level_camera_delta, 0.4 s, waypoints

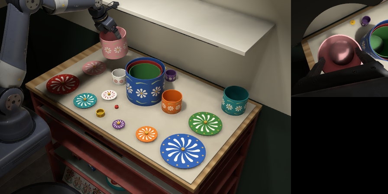R -155 796 1425, 32 90 30, 69 0 -73, 100. Base. Camera 1038, 0 64 77, 100 0 0

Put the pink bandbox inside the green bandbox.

R560463426496505504503
